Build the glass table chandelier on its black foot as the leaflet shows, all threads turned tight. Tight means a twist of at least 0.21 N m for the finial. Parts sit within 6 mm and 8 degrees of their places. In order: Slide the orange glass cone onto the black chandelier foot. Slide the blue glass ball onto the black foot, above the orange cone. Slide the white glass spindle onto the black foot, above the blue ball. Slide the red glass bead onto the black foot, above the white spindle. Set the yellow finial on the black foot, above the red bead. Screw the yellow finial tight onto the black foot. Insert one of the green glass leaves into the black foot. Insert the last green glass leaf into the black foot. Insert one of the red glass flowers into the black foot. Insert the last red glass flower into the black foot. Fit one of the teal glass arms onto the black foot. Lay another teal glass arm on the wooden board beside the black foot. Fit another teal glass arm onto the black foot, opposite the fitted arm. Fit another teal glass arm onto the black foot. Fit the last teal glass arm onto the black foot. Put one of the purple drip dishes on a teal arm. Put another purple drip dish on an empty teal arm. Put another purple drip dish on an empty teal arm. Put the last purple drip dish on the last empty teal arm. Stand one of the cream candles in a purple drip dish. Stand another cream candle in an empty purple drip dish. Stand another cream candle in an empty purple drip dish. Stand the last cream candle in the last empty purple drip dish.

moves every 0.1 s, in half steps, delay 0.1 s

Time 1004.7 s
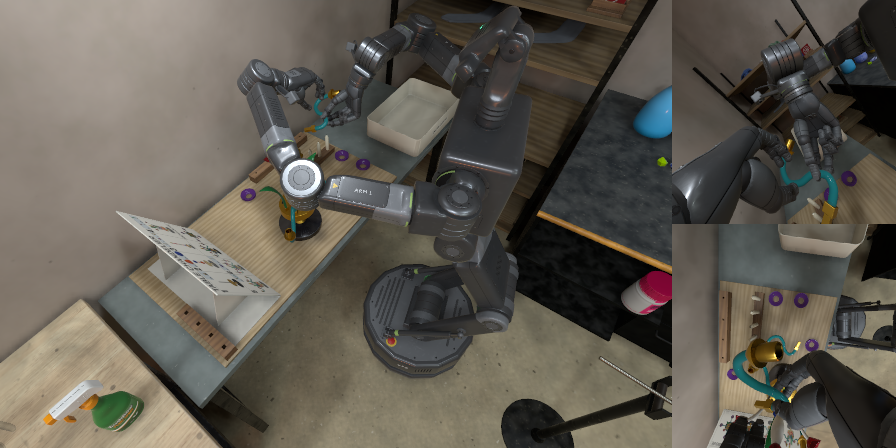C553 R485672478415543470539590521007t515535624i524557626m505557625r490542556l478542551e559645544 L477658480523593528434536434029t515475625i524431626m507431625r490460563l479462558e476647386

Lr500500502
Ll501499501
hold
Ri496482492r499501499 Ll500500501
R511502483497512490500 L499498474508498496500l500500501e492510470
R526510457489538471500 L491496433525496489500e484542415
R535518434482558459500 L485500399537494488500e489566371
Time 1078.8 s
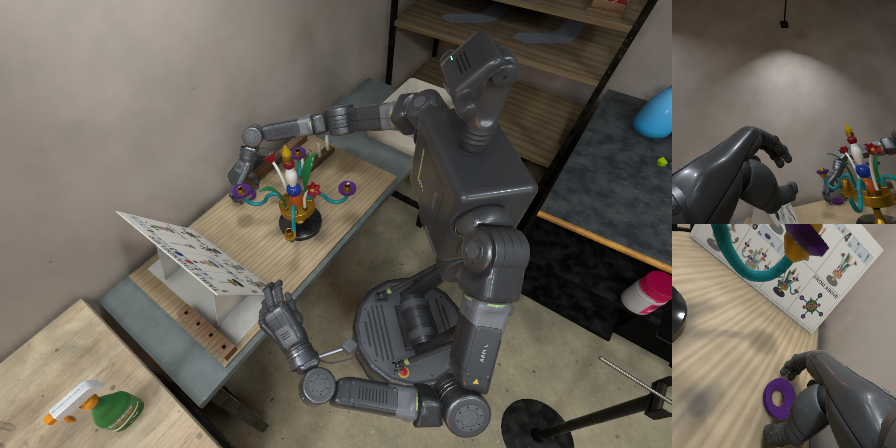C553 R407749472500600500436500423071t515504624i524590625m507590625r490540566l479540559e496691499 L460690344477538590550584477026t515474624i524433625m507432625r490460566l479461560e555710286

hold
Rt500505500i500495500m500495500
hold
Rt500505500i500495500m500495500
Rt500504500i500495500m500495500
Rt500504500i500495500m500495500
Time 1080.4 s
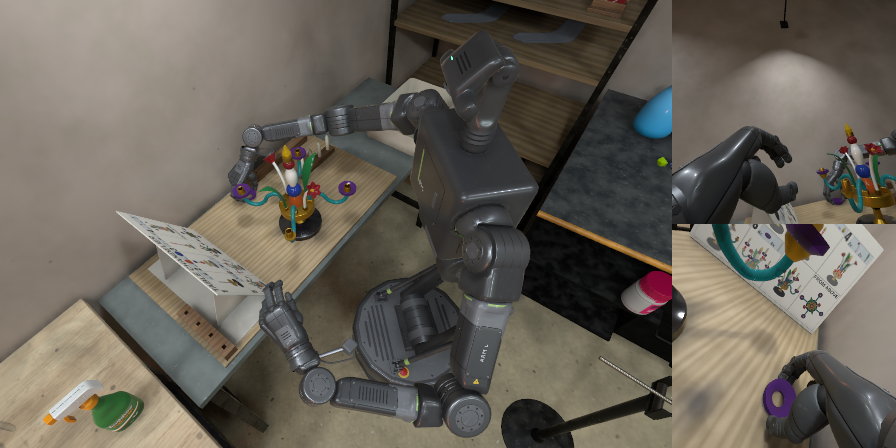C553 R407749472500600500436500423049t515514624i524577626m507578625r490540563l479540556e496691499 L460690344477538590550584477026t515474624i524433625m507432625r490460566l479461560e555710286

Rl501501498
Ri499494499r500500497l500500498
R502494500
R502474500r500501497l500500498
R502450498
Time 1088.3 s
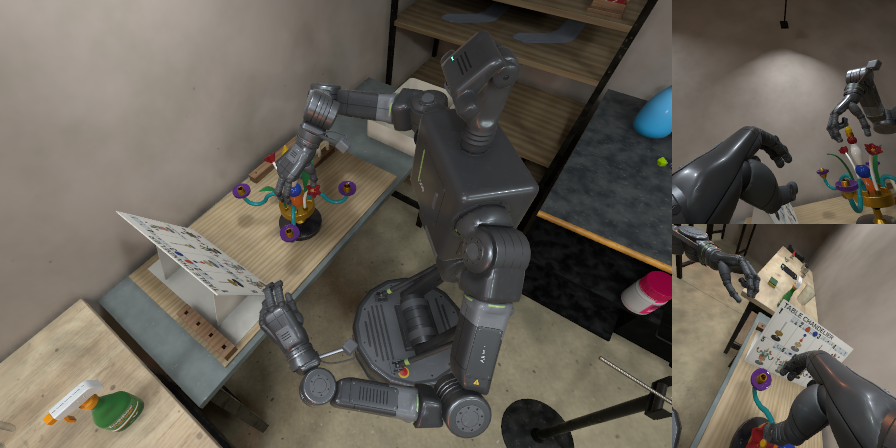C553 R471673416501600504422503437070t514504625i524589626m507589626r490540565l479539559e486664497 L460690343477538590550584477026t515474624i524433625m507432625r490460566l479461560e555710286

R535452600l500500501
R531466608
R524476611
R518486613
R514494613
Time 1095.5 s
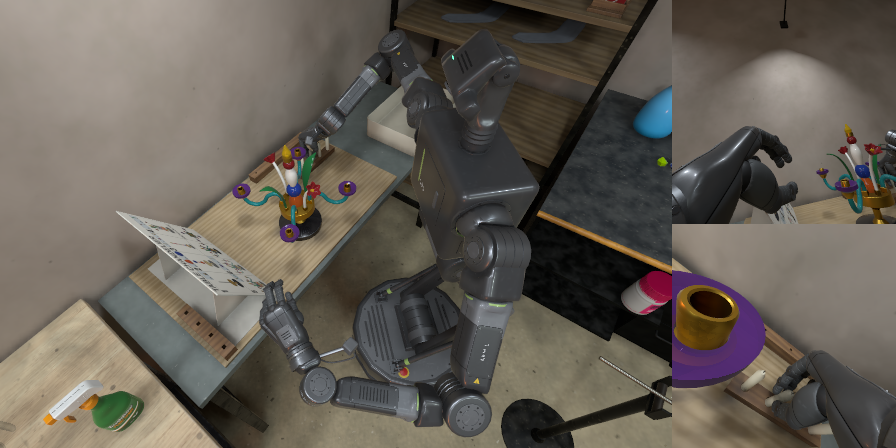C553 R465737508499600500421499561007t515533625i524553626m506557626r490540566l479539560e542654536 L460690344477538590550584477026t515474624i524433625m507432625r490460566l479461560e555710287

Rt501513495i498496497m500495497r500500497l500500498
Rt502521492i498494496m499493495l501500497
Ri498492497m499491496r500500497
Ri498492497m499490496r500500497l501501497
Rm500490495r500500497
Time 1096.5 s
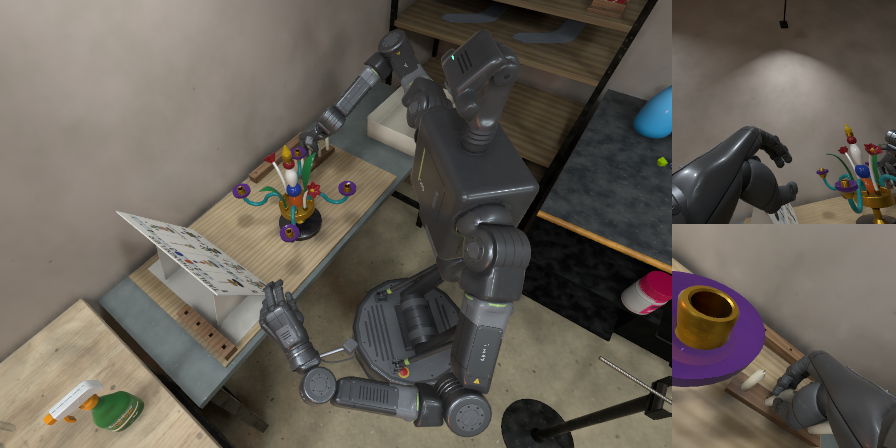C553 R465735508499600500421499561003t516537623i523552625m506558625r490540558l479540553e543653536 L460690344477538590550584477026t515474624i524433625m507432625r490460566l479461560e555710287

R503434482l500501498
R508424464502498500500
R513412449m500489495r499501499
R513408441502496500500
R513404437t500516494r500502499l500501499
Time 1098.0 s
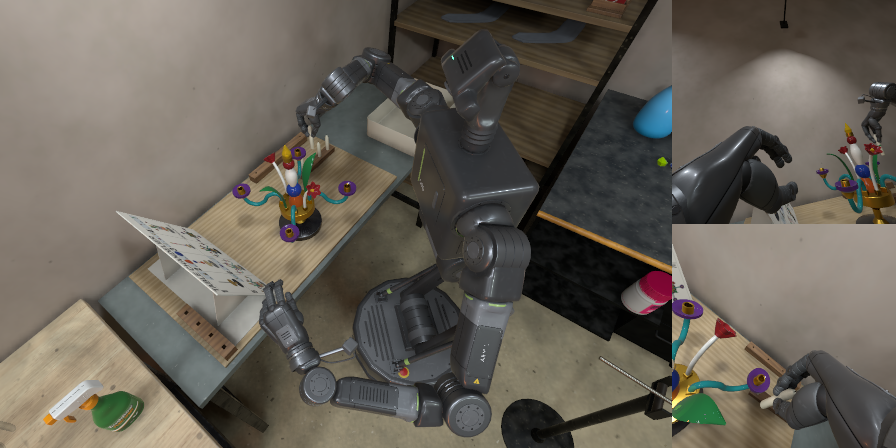C553 R472683476499600502418498557003t515537624i523552625m506558625r490543556l478542551e522661530 L460690344477538590550584477026t515474624i524433625m507432625r490460566l479461560e555710287

R504466470e474444491 Le498500500
R504466470500498500500e477446489 Le498502500
R501466472e479450487
R502460464e471440476
R501448444502498500500e456420462
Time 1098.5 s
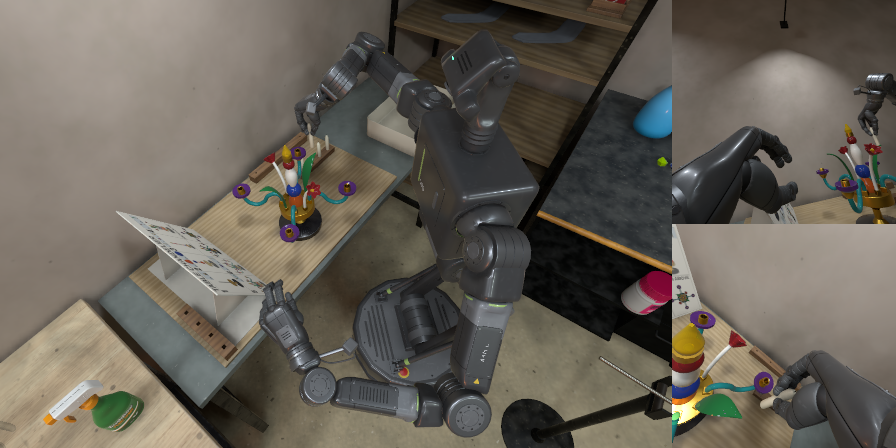C553 R472674467499600503417498556003t515537624i523552625m506558625r490543556l478542551e516646526 L460690344477538590550584477026t515474624i524433625m507432625r490460566l479461560e555710287

R502436426e449404447
R499436410502496502500e445402431
R493444400e450398417
R488466391500496500500e459396406
R484486391e467404398
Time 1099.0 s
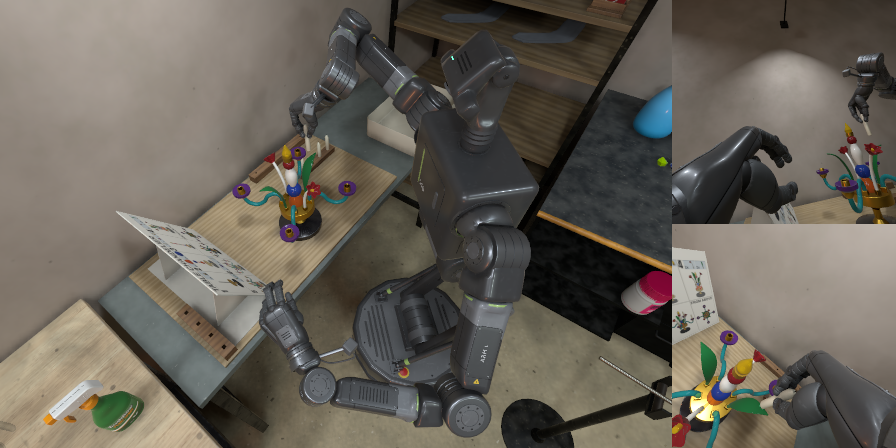C553 R470662442498600504416496554003t515537624i523552625m506558625r490543556l478542551e503621508 L460690343477538590550584477026t515474624i524433625m507432625r490460566l479461560e555710287

R480508391502496500500i499494497m499488494e473412393
R475524395e480424387
R471540400500496502500e476450389
R471548404500496502500e461484394
R471554406e453510397
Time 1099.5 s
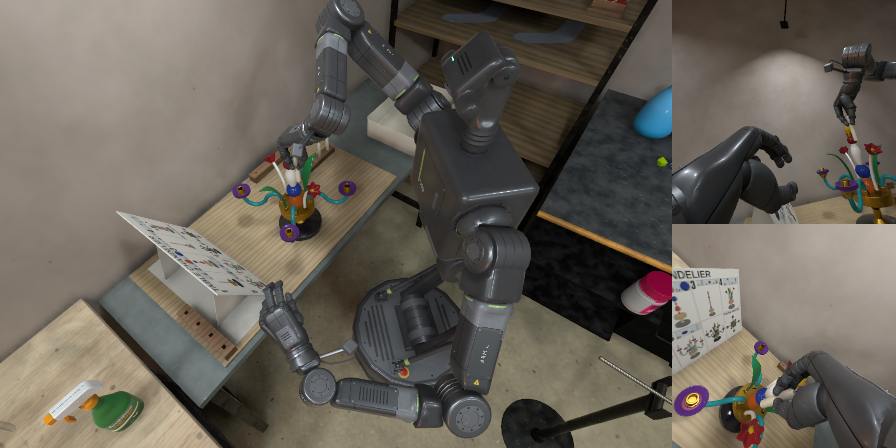C553 R463671416498600506415495552003t515537624i524551624m506558625r490543556l478542551e496605479 L460690343477538590550584477026t515474624i524433625m507432625r490460566l479461560e555710287

R471558410e455524402
R470558414e461530406
R476554425e462542422
R485548449e471542446
R493538476
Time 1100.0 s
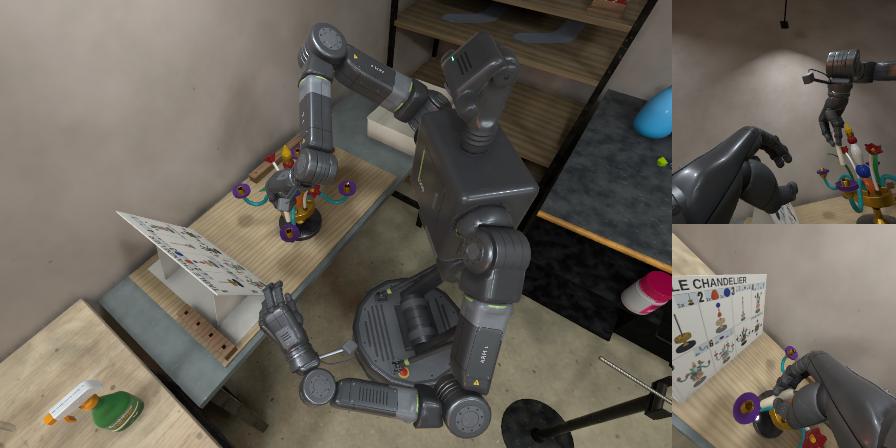C553 R457684397498600506414495551003t515537624i524551624m506558625r490543556l478542551e485613457 L460690343477538590550584477026t515474624i524433625m507432625r490460566l479461560e555710287

R498520494t499516494i498496498
hold
hold
hold
hold
hold
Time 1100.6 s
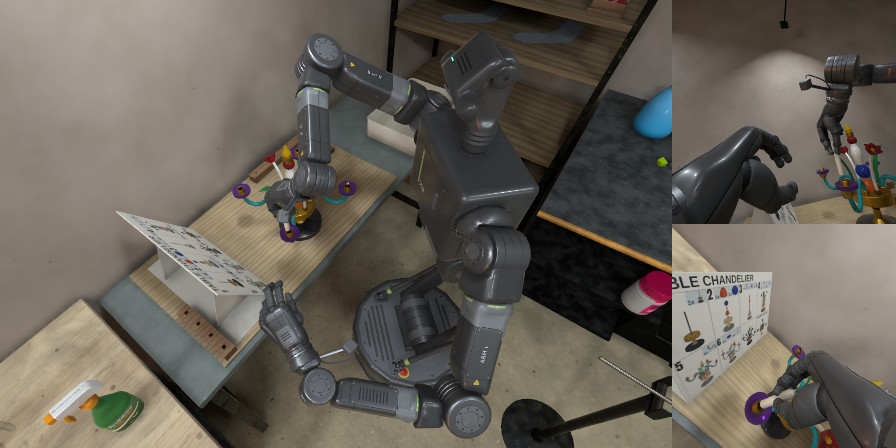C553 R457687396498600506414495551003t515537624i523552624m506558625r490543556l478542551e485615455 L460690343477538590550584477026t515474624i524433625m507432625r490460566l479461560e555710286

hold
R504498506
hold
Rm500487493
R502498504
hold
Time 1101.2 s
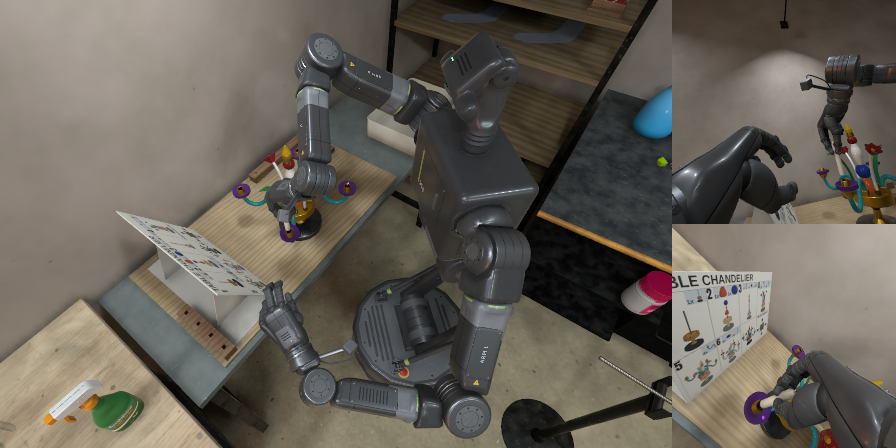C553 R457687397498600506414495551003t515537624i523552624m507558625r490543556l478542551e485615456 L460690343477538590550584477026t515474624i524433625m507432625r490460566l479461560e555710286

hold
Ri499495499m499492496l501499502
Ri499496499
Rt500515494l501499502
Rl501499501
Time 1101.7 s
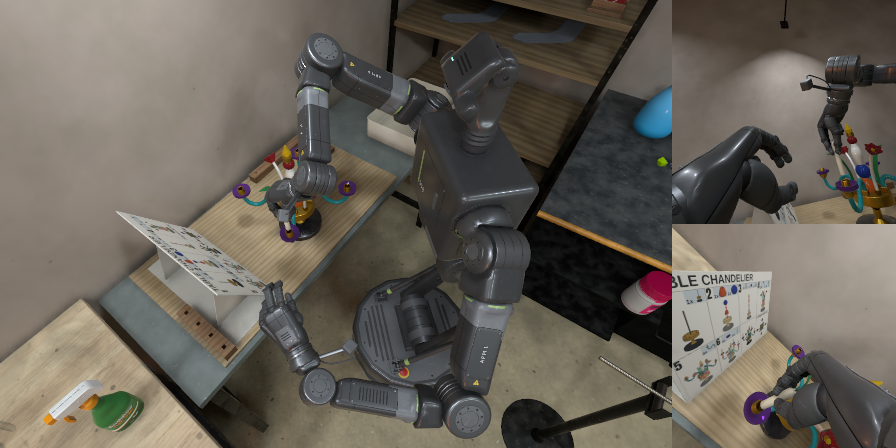C553 R457687397498600506414495551003t514538623i523552625m507560626r490543556l479541552e485615456 L460690343477538590550584477026t515474624i524433625m507432625r490460566l479461560e555710286

Rt501514495l501499501
Rm499492497l501499501
hold
hold
hold
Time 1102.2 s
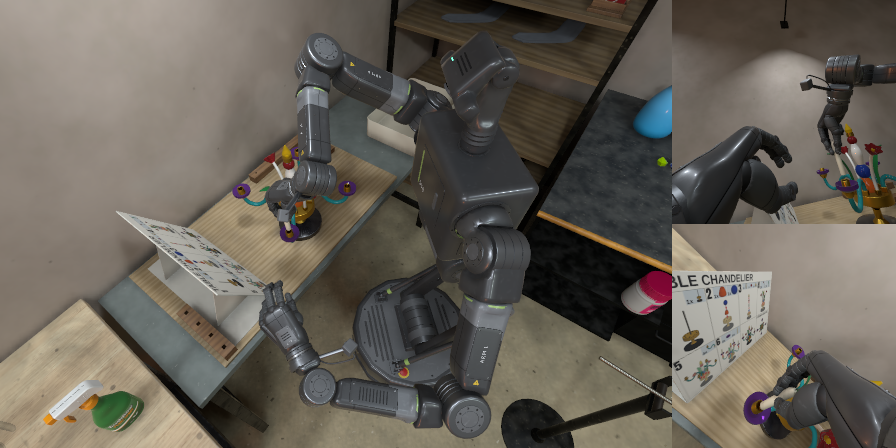C553 R457687397498600506414495551003t514538623i523552625m506560626r490543556l479539553e485615456 L460690343477538590550584477026t515474624i524433625m507432625r490460566l479461560e555710286

R504502500504500504500
R504508500508498508500
R504506500
R504502500502500502500
R502498502
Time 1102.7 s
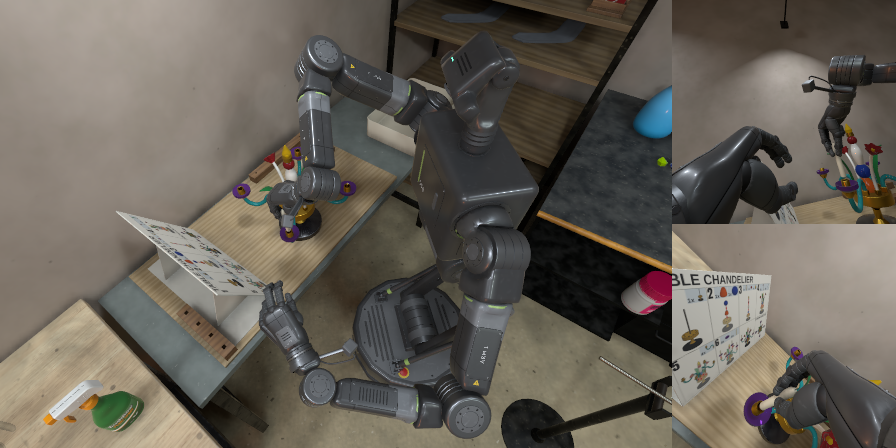C553 R457688396494599509414490551003t514538623i523552625m506560626r490543556l479539553e485615453 L460690343477538590550584477026t515474624i524433625m507432625r490460566l479461560e555710286

hold
hold
hold
hold
R502502502504500502500
R504504502506500504500
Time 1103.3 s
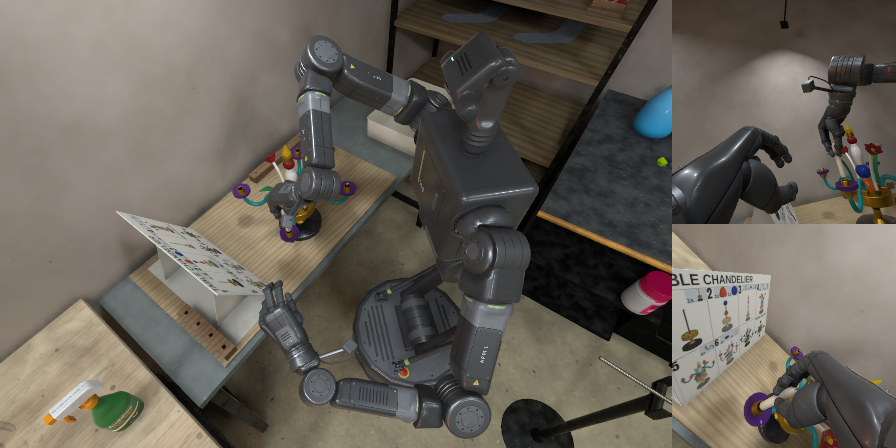C553 R457688396493599511414488551003t514538623i523552625m506560626r490543556l479539553e485615453 L460690343477538590550584477026t515474624i524433625m507432625r490460566l479461560e555710286

R504506502
R502504502502500502500
R502504504
R502502504
R502504504
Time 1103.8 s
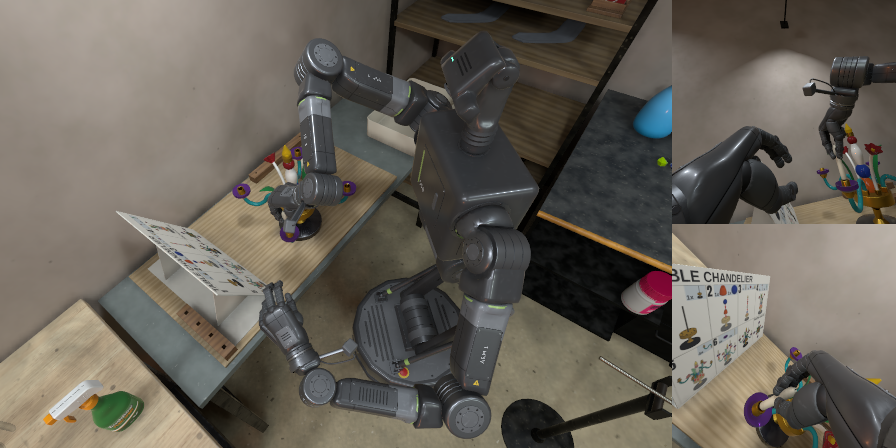C553 R457690396492599512415487550003t514538623i523552625m506560626r490543556l479539553e484616451 L460690343477538590550584477026t515474624i524433625m507432625r490460566l479461560e555710286

R502506502
R502506502
R502506502
R502508504
R502510504
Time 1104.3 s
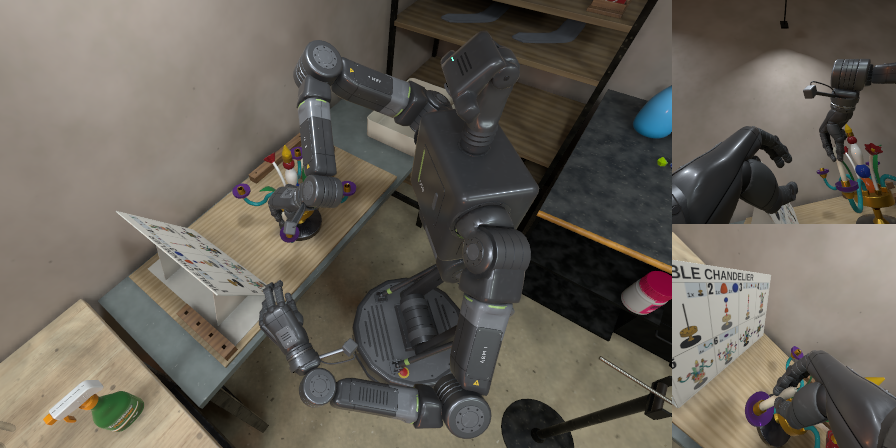C553 R457692396492599512415487550003t514539623i523552625m506560626r490543556l479539553e484617451 L460690343477538590550584477026t515474624i524433625m507432625r490460566l479461560e555710286

hold
hold
hold
R502506502502500500500
R504510500
R502516500502500500500
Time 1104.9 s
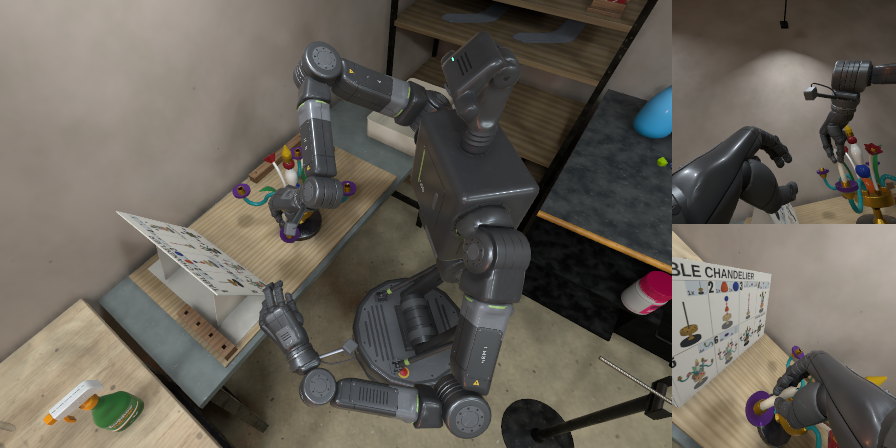C553 R457693396491599513415486550003t514539623i523552625m506560626r490543556l479539553e483617450 L460690343477538590550584477026t515474624i524433625m507432625r490460566l479461560e555710287

R502520502
R502522504
R502520504
hold
hold
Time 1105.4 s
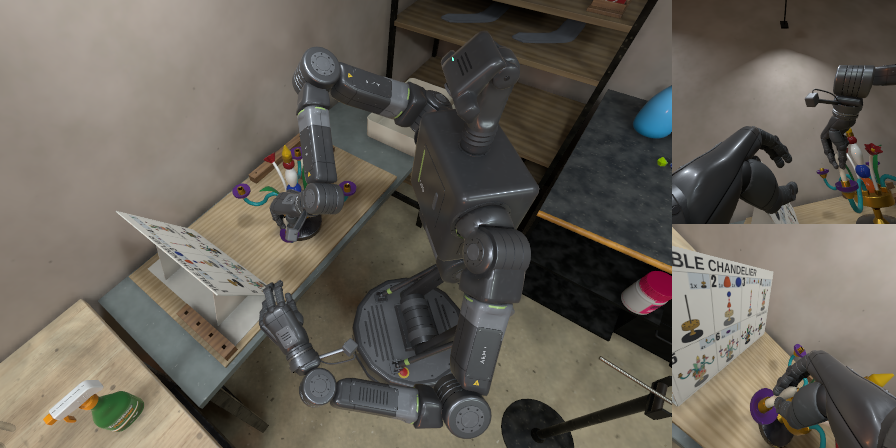C553 R457696396491599514415485550002t514539623i523552625m506560626r490543556l479539553e483619449 L460690343477538590550584477026t515474624i524433625m507432625r490460566l479461560e555710287

hold
R502508506494500500500
R501508510488500499500
R501506512486500499500
R501506514486500499500
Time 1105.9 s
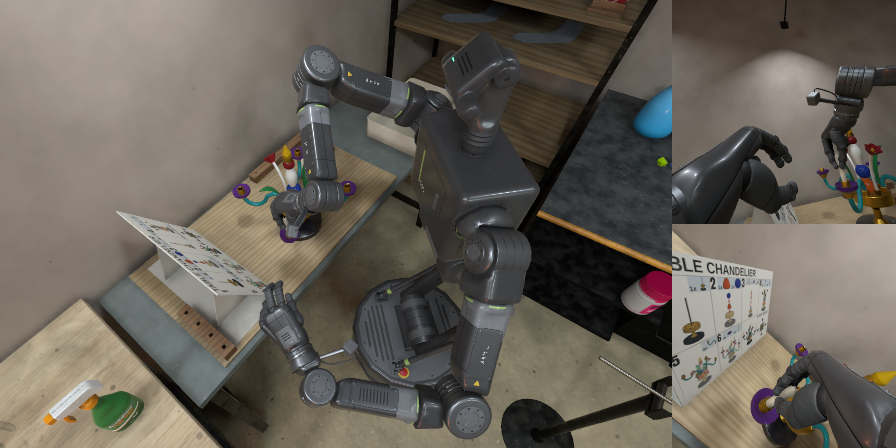C553 R457696397491599506415489551002t514539623i523552625m506560626r490543556l479539553e482619452 L460690343477538590550584477026t515474624i524433625m507432625r490460566l479461560e555710287

R501508512488500499500
R501508512492500498500
R501508510496500498500
hold
hold
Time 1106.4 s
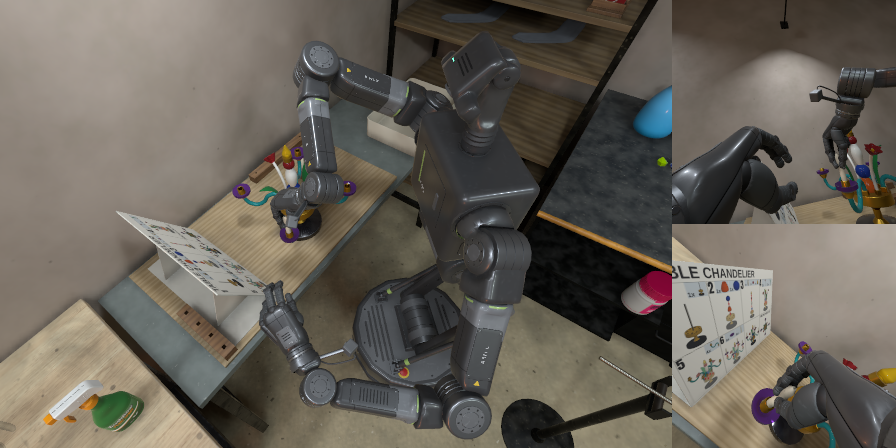C553 R457696397491600501415491551003t514539623i523552625m506560626r490543556l479539553e482620457 L460690343477538590550584477026t515474624i524433625m507432625r490460566l479461560e555710287

Rt500507498i499498499m500496498l500499501
Rt500499500i500499500m500499500l500500501
Ri500501500m500501500l500501500
Rt500499500i500502500m500502500l500501500
Rt500499500i500503500m500503500
Rt500498500i500503500m500503500
Rt500491500i501513500m500508500r500498504l500500502
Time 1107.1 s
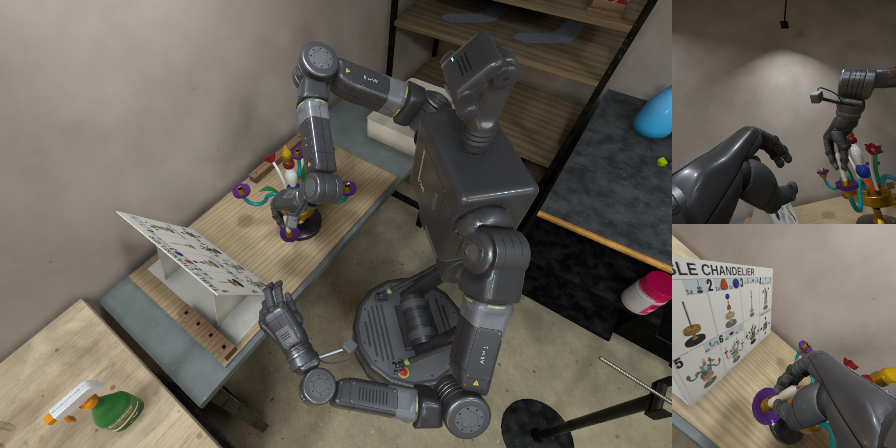C553 R457697398491600501415492551010t515535624i524555625m506563626r490543556l478540553e482620457 L460690343477538590550584477026t515474624i524433625m507432625r490460566l479461560e555710287

Rt500487500i501517500r500499504l500500503
Ri500514500r500498507l500500503
Rt500496501i499505501m501501500l500500503
Ri499499501r500499505
Rr500500502
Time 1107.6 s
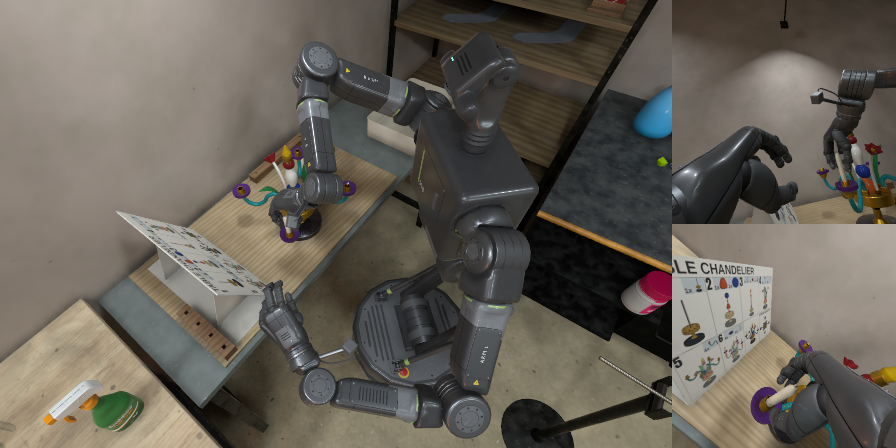C553 R457697398491600501415492551032t514523624i524571626m506570626r490540564l478539558e482620457 L460690343477538590550584477026t515474624i524433625m507432625r490460566l479461560e555710287

Rr500500502l501500501
Rl501500501
hold
Rl500500501
Re502492496
R502494502
R504484502
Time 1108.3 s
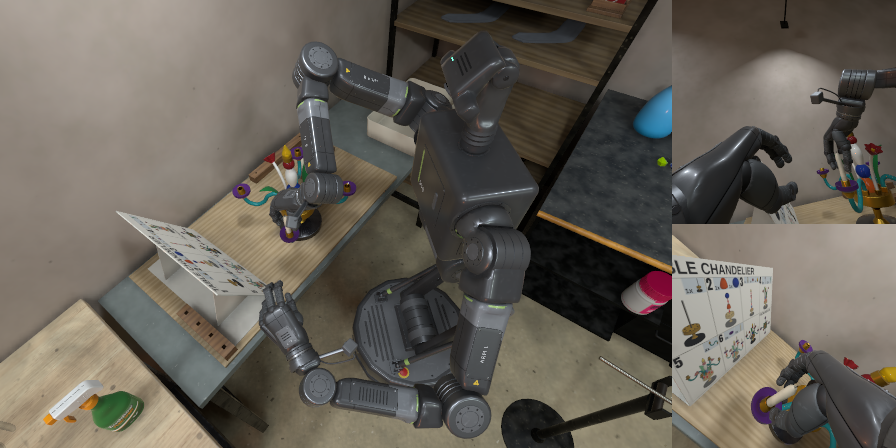C553 R457697398491600501415492551031t515524625i523569626m507570626r490540566l479539559e482619456 L460690343477538590550584477026t515474624i524433625m507432625r490460566l479461560e555710287

R504470502
R500462498500496498500
R492464492503488490500
R481494481505476482500
R471534473505466474500
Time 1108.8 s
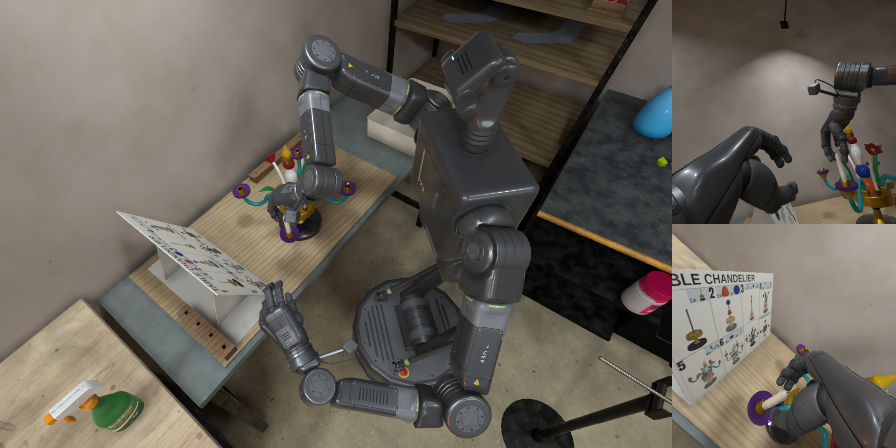C553 R456690396496600502412495546031t515524625i523569626m507570626r490540566l478539559e483617458 L460690343477538590550584477026t515474624i524433625m507432625r490460566l479461560e555710287

R466568466510460468500
R464580464512458469500
R473572473509466476500e482552469
R488550493e491530486
R502526508
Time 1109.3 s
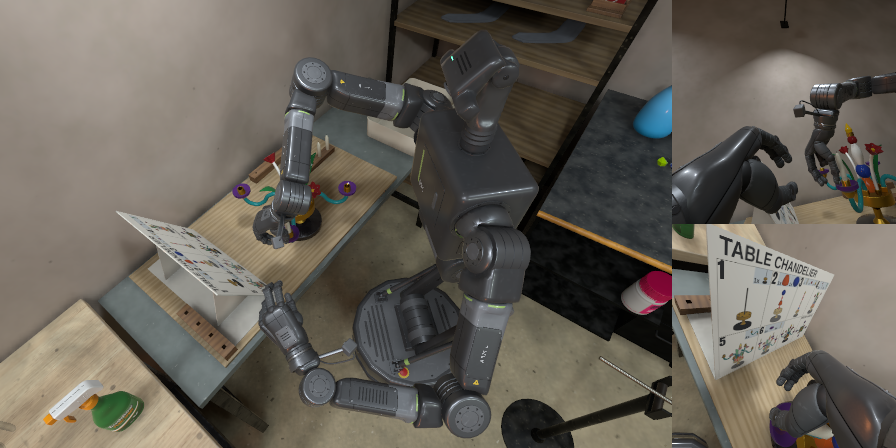C553 R449707388518598513403516517031t515524625i523569626m507570626r490540566l478539559e478630453 L459690343477538590550584477026t515474624i524433625m507432625r490460566l479461560e555710287

R505508514
R503500514
R501498512
hold
hold
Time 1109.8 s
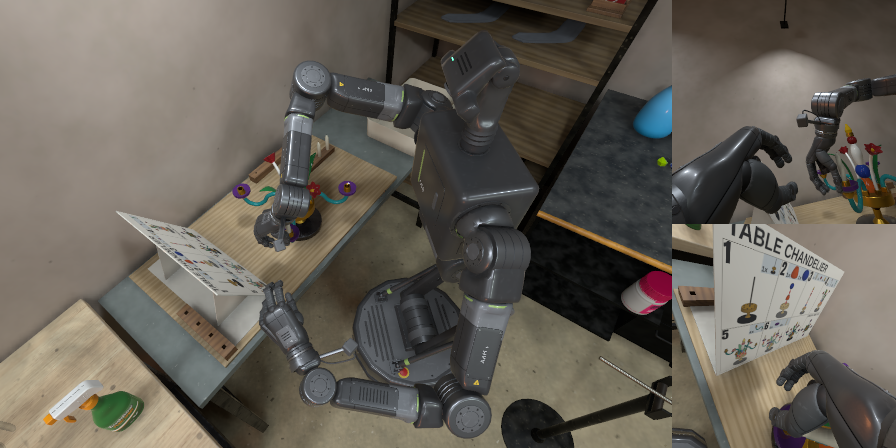C553 R449709391517598512403515517031t516524625i523569626m507570626r490540566l478539559e478630455 L460690343477538590550584477026t515474624i524433625m507432625r490460566l479461560e555710287

R502498502
R502498500
R502498498
Rt499501499
R500498500
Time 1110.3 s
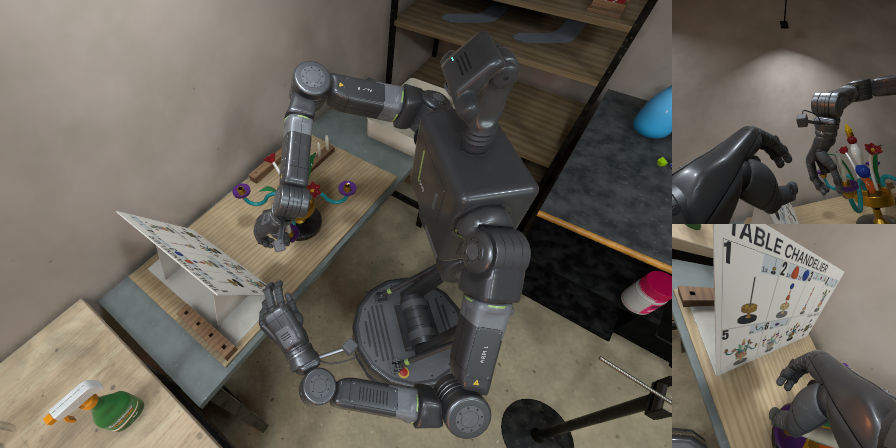C553 R449709390517598513403515517030t515524624i523569626m507570626r490540566l478539559e478631454 L460690343477538590550584477026t515474624i524433625m507432625r490460566l479461560e555710286

hold
hold
R502496498
R500492494t500499501
R497486484
R495478476
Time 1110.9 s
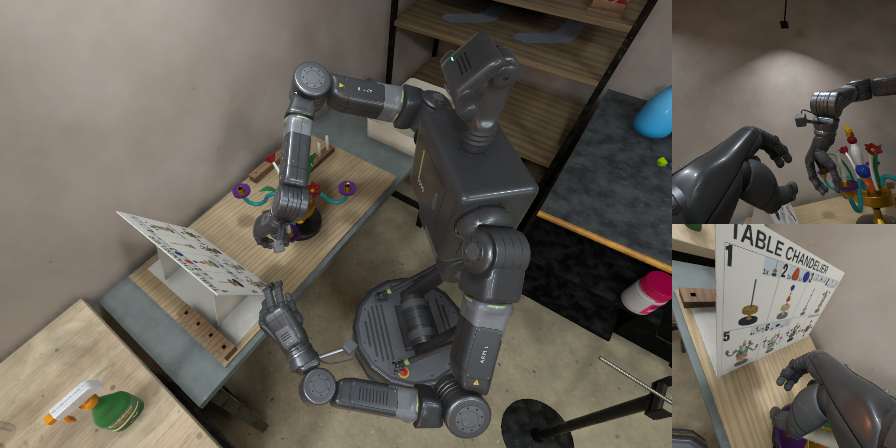C553 R449708389517598513403515517030t515524624i523569626m507570626r490540566l478539559e478630452 L460690343477538590550584477026t515474624i524433625m507432625r490460566l479461560e555710286

R493464482
R492450498
R491428520e513462521
R492412540e518452539
R491400552e522450549
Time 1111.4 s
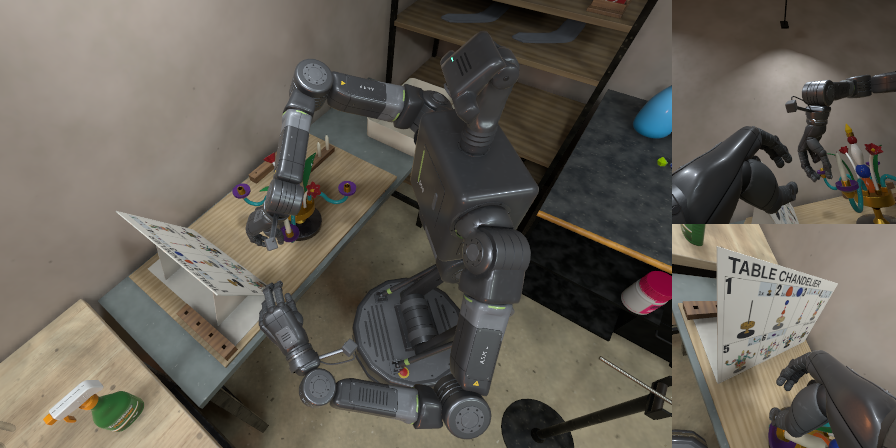C553 R446693389517598512403515517031t515524625i523569626m507570626r490540566l478539559e480623455 L460690343477538590550584477026t515474624i524433625m507432625r490460566l479461560e555710286

R491398554e522456549
R491398554e524458547
R493398556e526460547
R501404564e529464554
R510412575e533468562
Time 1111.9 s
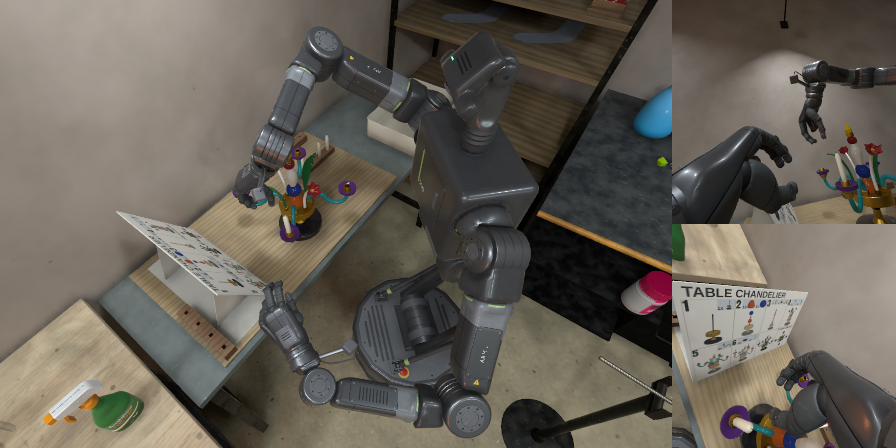C553 R444670401517598512403515517031t515524625i523569626m507570626r490540566l478539559e487612468 L460690343477538590550584477026t515474624i524433625m507432625r490460566l479461560e555710287

R524426585
R535438592
R545456596
R553474597
R559488597e551508593
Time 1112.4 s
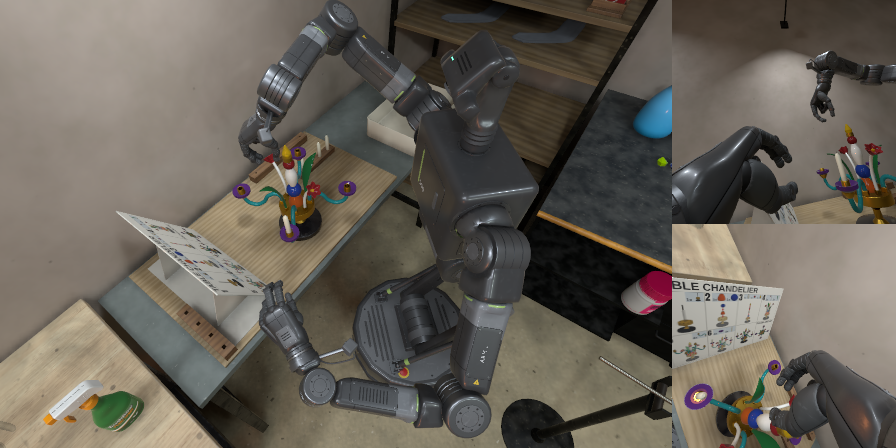C553 R453654426517598512403515517031t515524625i523569626m507570626r490540566l478539559e498609491 L460690343477538590550584477026t515474624i524433625m507432625r490460566l479461560e555710287

R563498595500498498500e555518593
R565508593494494492500e557536597
R561514591483490483500e561558601
R557518591464486468500e570586610
R555522595446484459500e581610608
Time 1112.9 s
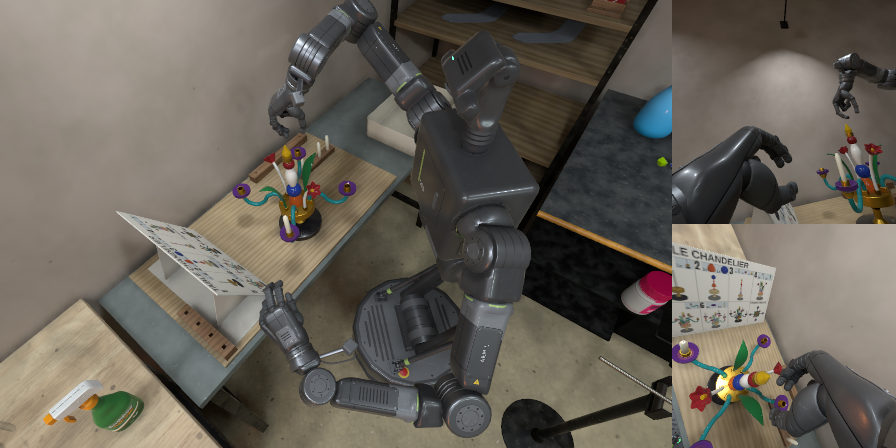C553 R469656450528596501404528508031t515524625i523569626m507570626r490540566l478539559e514622517 L460690343477538590550584477026t515474624i524433625m507432625r490460566l479461560e555710287

R553530599438492463500e597624599
R551538603437502473500e612626582
R545550600447514485500
R535560596460526494500
R520572585478534503500
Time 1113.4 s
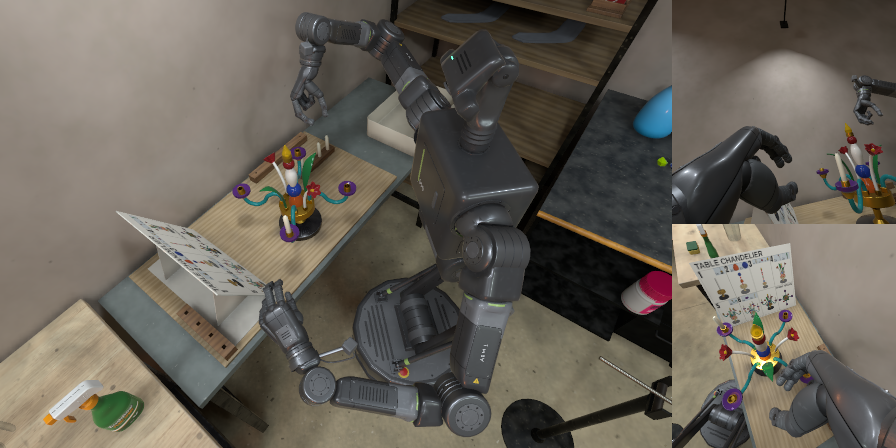C553 R482667474543578455411545493031t515524625i523569626m507570626r490540566l478539559e542653536 L460690344477538590550584477026t515474624i524433625m507432625r490460566l479461560e555710287

R506582574493536512500
R489588560511536519500e578564498
R476590547527534521500e554544495
R462592534543528524500e530518498
R455592526557518527500e506492500
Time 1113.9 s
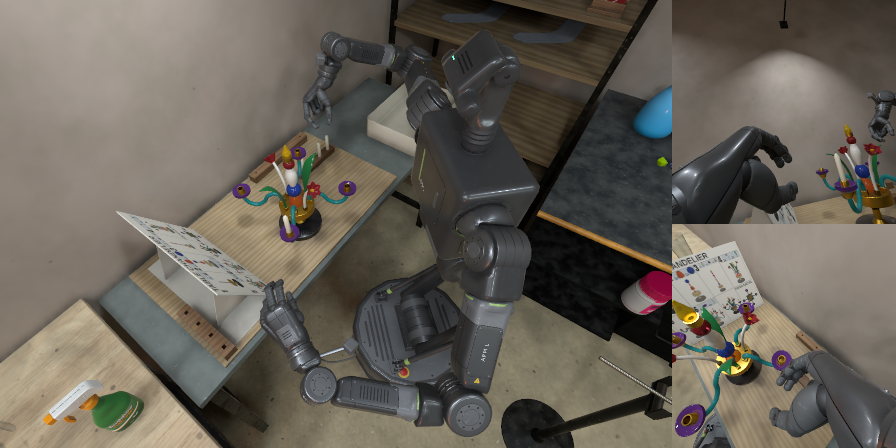C553 R477690489516588455407529524031t515524625i523569626m507570626r490540566l478539559e560667536 L460690344477538590550584477026t515474624i524433625m507432625r490460566l479461560e555710287

R449592517569506526500e476474505
R447588513569496524500
R445590515549494517500
R445592519524496509500
R449586521508498502500
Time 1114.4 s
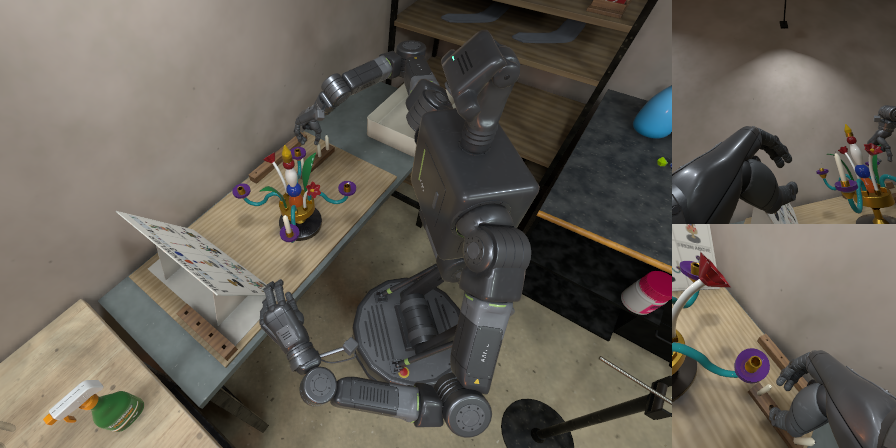C553 R465713496500600498405501531031t515524625i523569626m507570626r490540566l478539559e551660537 L460690344477538590550584477026t515474624i524433625m507432625r490460566l479461560e555710286

R455574520
R473544513
R490516503
R498498498
hold
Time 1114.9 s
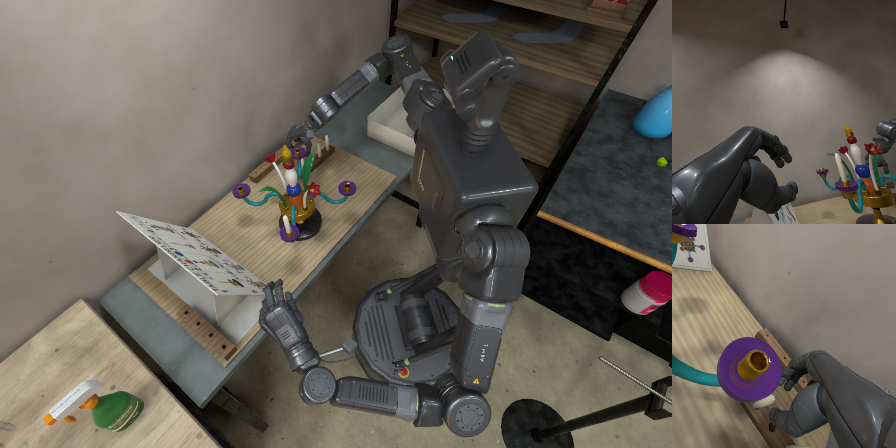C553 R458726499500600499405500530031t515524625i523569626m507570626r490540566l478539559e544658537 L460690344477538590550584477026t515474624i524433625m507432625r490460566l479461560e555710286

hold
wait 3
R500498498
R498498496
R498498494
hold
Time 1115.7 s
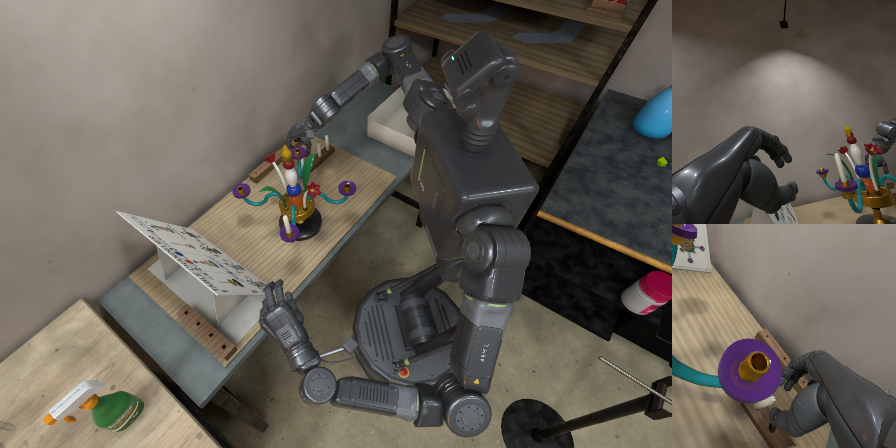C553 R457725499499600500405500530031t515524625i523569626m507570626r490540566l478539559e544658536 L460690344477538590550584477026t515474624i524433625m507432625r490460566l479461560e555710286

hold
hold
R502520500
R502542500
R502548498
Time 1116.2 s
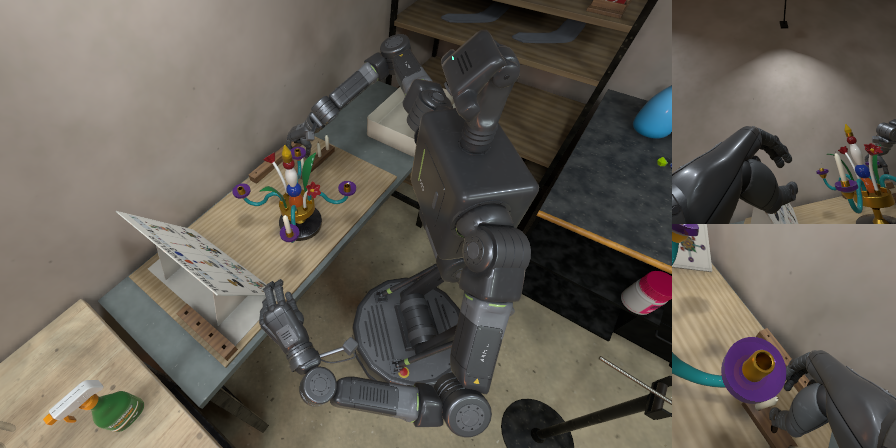C553 R458730499500600500405500530031t515524625i523569626m507570626r490540566l478539559e542657536 L460690344477538590550584477026t515474624i524433625m507432625r490460566l479461560e555710286

R500538498
R500528498
R502520498
hold
R500502500
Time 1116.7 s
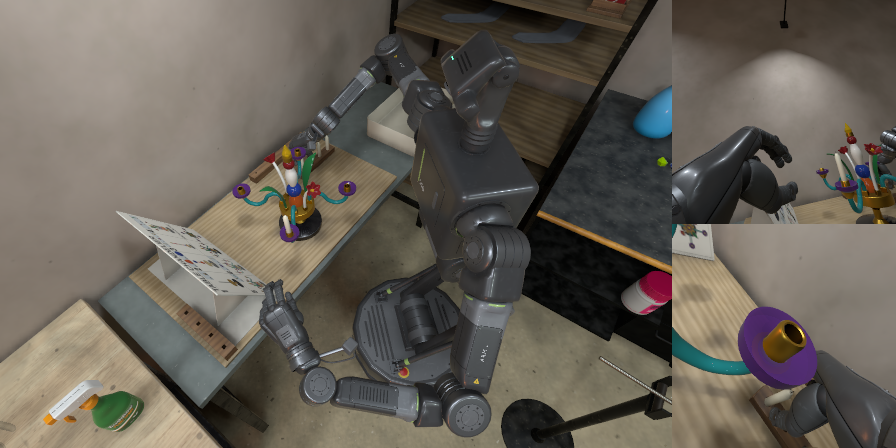C553 R458737499500600500405500530031t515524625i523569626m507570626r490540566l478539559e539657536 L460690344477538590550584477026t515474624i524433625m507432625r490460566l479461560e555710286

hold
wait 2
Rt500507500i500494500m500494500
hold
Rt500507500i500494500m500494500
R500498498t500506500i500493500m500494500
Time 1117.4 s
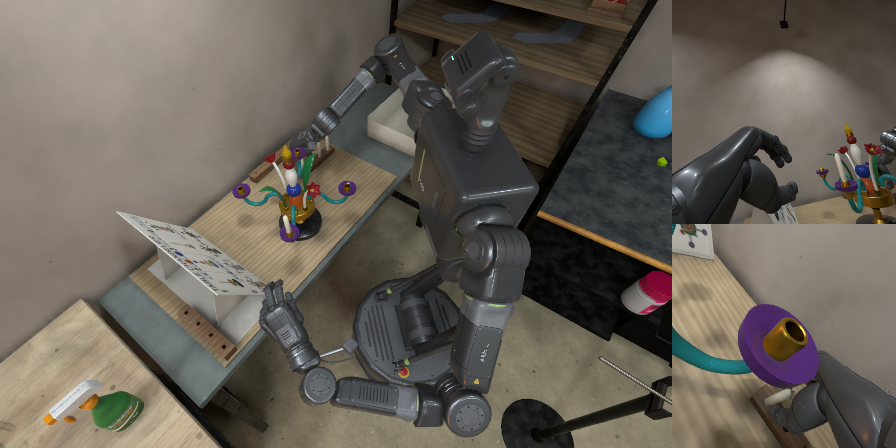C553 R458737499500600500405500530020t515530625i523564626m507565626r490540566l478539559e539657536 L460690344477538590550584477026t515474624i524433625m507432625r490460566l479461560e555710286

Rt500506500i500494500m500494500
Rt500506499i500493499m500494499
Rt500506499i500493499m500494499
Rt500502499i500498499m500499499
Rt501510497i499496498m499496498r500500499l500500499
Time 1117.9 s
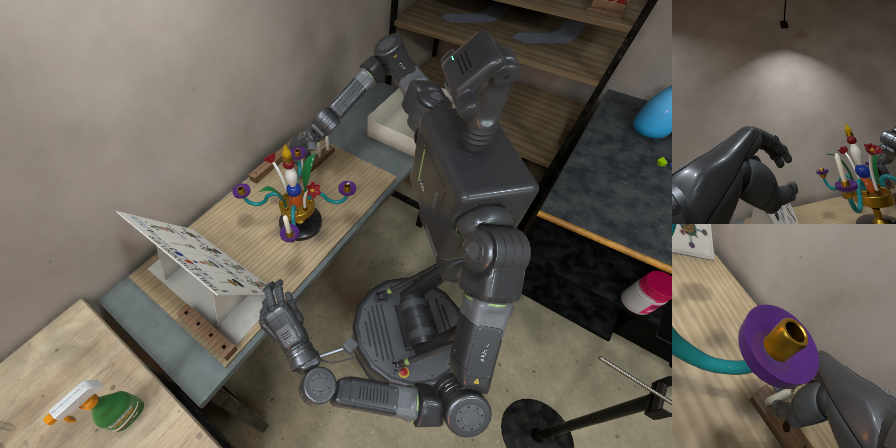C553 R458737499500600500405500530007t515534625i524556626m507558626r490540566l478539559e539657536 L460690344477538590550584477026t515474624i524433625m507432625r490460566l479461560e555710286

Rt502518493i498494497m499493496r500500497l500500497
Rt503522492i498491497m499490496l501500497
Rt502520493r500500497
Rt502518493i498490496m500490496r500500497l501501498
Ri498489496m500490495l500500498
